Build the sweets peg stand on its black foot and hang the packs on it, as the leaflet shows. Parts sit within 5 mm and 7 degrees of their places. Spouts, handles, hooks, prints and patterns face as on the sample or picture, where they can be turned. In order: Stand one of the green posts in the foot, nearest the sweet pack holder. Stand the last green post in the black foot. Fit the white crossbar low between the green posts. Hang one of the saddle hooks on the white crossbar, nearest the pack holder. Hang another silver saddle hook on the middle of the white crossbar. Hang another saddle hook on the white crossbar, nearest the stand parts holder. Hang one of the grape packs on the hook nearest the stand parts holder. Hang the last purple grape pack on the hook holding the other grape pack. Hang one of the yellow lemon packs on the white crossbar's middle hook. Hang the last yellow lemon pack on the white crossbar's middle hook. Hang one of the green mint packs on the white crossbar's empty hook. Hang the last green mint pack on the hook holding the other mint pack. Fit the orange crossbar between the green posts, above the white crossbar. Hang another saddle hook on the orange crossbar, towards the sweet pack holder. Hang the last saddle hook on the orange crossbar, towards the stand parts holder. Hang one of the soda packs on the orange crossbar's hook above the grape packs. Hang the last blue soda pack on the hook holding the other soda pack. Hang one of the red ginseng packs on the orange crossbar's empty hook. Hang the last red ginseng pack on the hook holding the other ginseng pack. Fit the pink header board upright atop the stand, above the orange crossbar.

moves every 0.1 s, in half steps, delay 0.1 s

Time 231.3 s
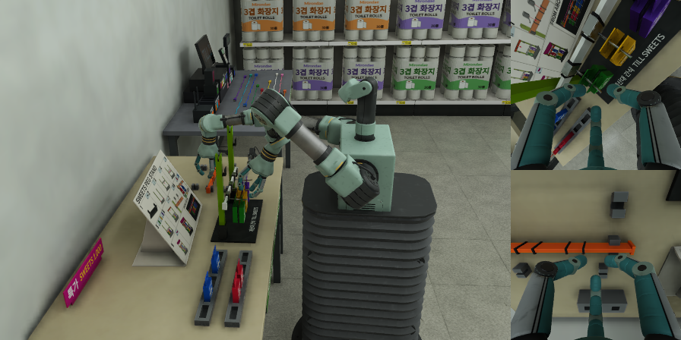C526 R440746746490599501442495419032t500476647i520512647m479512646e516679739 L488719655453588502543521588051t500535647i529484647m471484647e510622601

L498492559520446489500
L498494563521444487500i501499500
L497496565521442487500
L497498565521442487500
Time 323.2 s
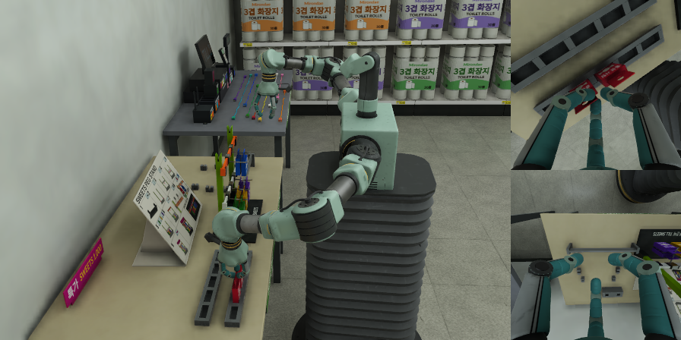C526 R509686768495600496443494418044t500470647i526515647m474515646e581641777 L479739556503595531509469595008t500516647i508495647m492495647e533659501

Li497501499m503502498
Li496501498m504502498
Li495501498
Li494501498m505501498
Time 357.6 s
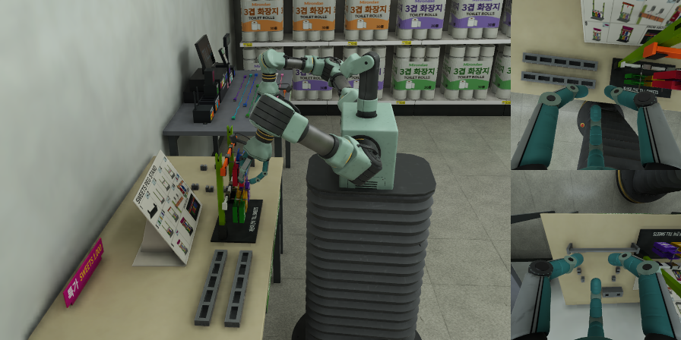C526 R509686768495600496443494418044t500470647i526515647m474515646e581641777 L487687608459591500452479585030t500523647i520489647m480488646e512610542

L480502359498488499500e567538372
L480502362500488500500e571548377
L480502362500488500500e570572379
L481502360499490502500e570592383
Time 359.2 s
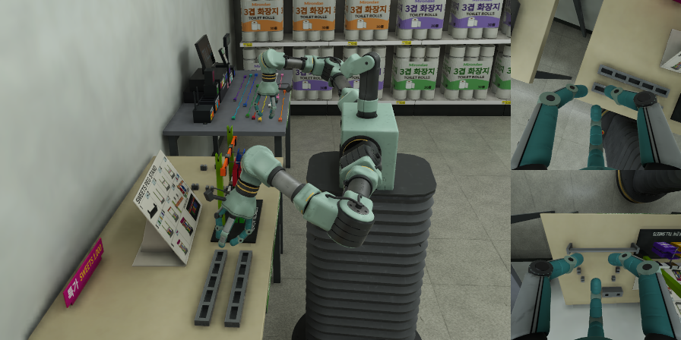C526 R509686768495600496443494418044t500470647i526515647m474515646e581641777 L475689527460591491435479573030t500523647i520489647m480489646e553657493

hold
hold
L502498501
hold
B500500498
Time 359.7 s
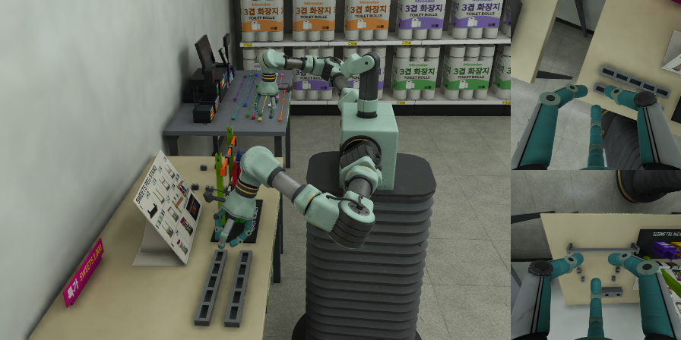C526 R509686768495600496443494418044t500470647i526515647m474515646e580641777 L475689526460591491434479572030t500523647i520489647m480489646e553657493

B500501492
B499503482
B499504471
B499506462
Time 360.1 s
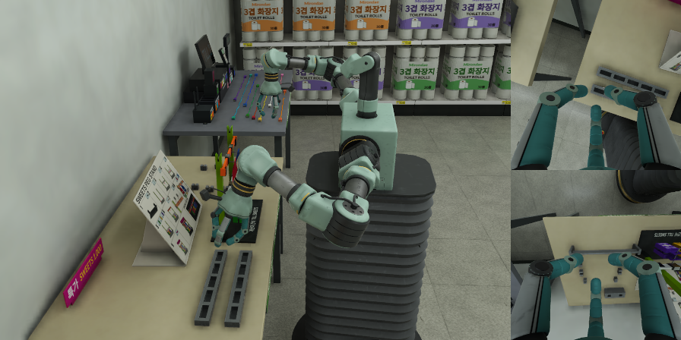C526 R515686771495600496439494421044t500470647i526515647m474515646e587641776 L470689531460591492437479575030t500523647i520489647m480489646e547657494

B499507453
B498508445
B498509437
B498510430
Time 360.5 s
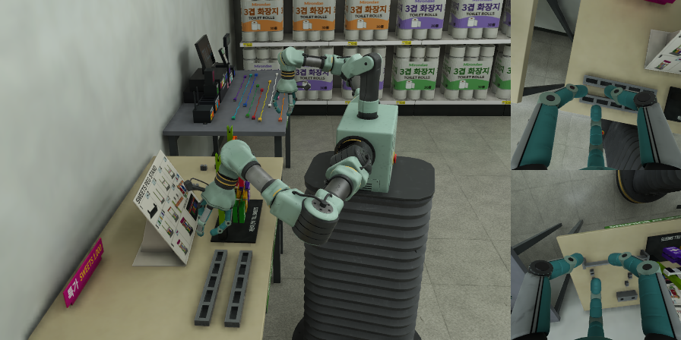C526 R532686777495600497430494429044t500470647i526515647m474515646e602641774 L459689544459591497447479582030t500523647i520489647m480489646e533657497

B498511424
B498512419
B498512416
B498513413
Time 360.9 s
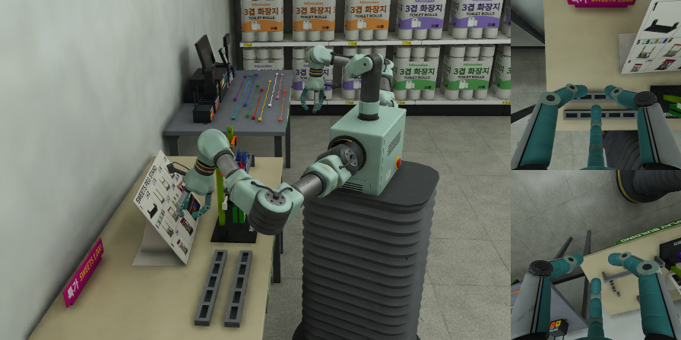C526 R569686782494600499415494448044t500470647i526515647m474515646e638641761 L441689575460591507469479593030t500523647i520489647m480489646e499657513

B498513412
B498513412
B498512414
B498512416
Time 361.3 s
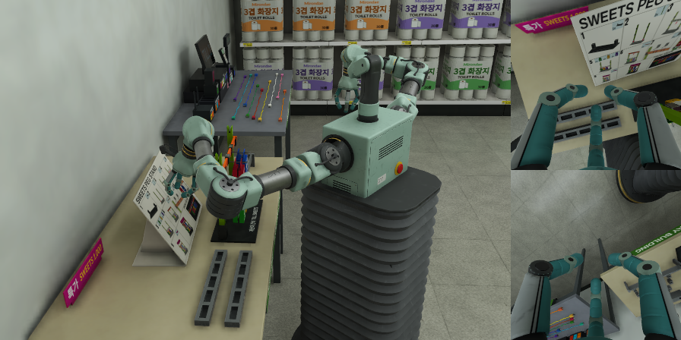C526 R606686779494600500405494470044t500470647i526515647m474515646e668641742 L431689609463591517492479597030t500523647i520489647m480489646e472657535

B498512419
B498511423
B498510429
B498509435
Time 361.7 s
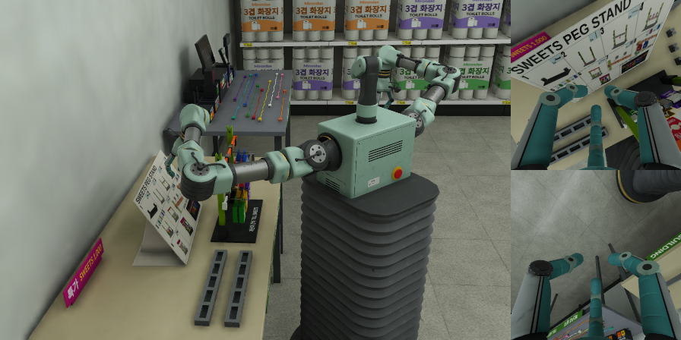C526 R637686768494600501401494492044t500470647i526515647m474515646e690641719 L429689640468591524513479597030t500523647i520489647m480489646e453657559

B498509443
B499507451
B499506460
B499504470
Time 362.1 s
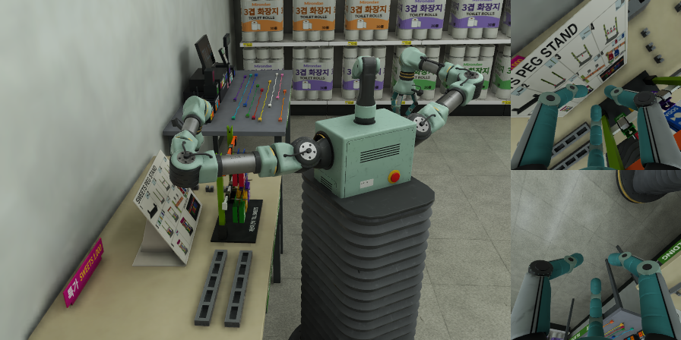C526 R656686758494600502400494506044t500470647i526515647m474515646e701641701 L432689660471591529527479594030t500523647i520489647m480489646e444657577

R501498498500498500500 B499503480
B500501490
hold
hold
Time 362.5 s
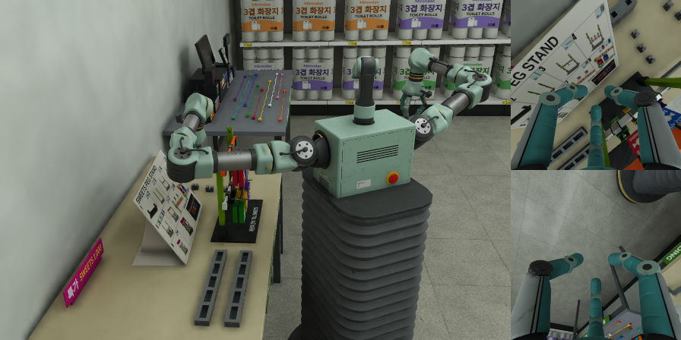C526 R661686754494600503401494509044t500470647i526515647m474515646e703641696 L433689666473591530531479593030t500523647i520489647m480489646e442657582

L490496494500498500500
L475494488500494500500
L448490477500488500500
L423486469500482500500
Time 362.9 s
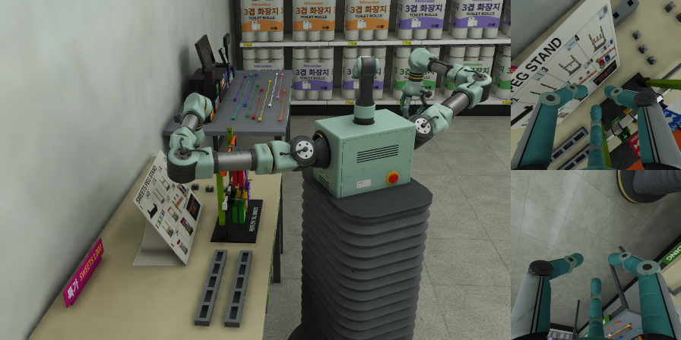C526 R661686755494600502401494509044t500470647i526515647m474515646e703641696 L431689665472591529529479593030t500523647i520489647m480489646e442658581

L398484460500476500500
L384482454501474503500
L377484445501472503500
L374486441501474503500
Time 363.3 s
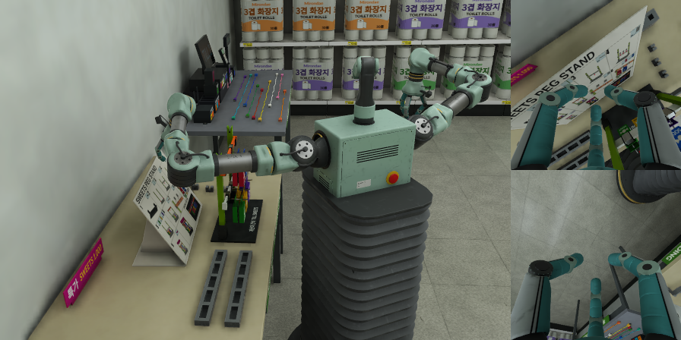C526 R660686755494600502401494509044t500470647i526515647m474515646e703641696 L412686657468591525515479597030t500523647i520489647m480489646e443660579

L375492437499474502500
L377496434499474502500
L380500428499474502500
L382504425499476502500
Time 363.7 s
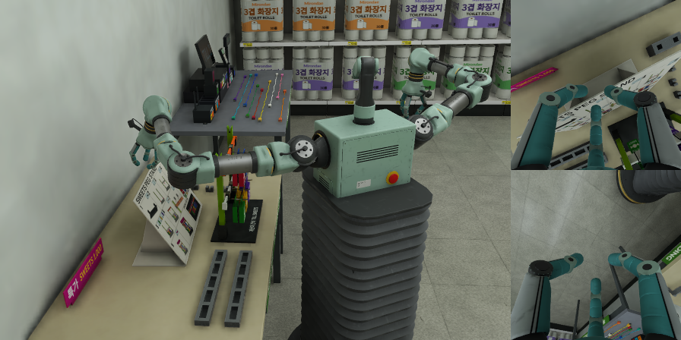C526 R660686754494600502401494509044t500470647i526515647m474515646e703641696 L393686648465591521502479598030t500523647i520489647m480489646e443661579

L387512419499476502500
L395520414501478503500
L403532407501478503500
L412542401501478503500
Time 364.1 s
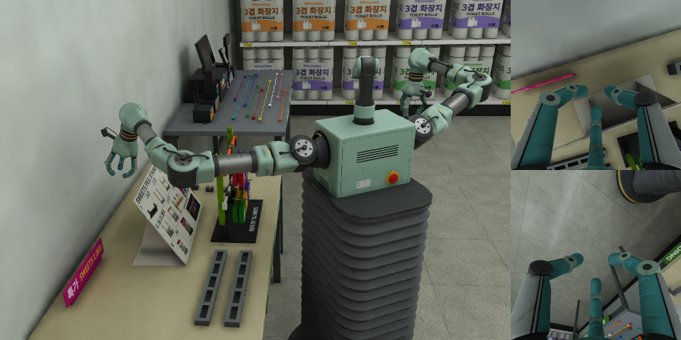C526 R660686755494600502401494509044t500470647i526515647m474515646e703641696 L373689632462591515488479597030t500523647i520489647m480489646e443661579

L424552396499480502500
L434558395499480502500
L446566393499482502500
Re499498502 L455572393499482502500e508536479
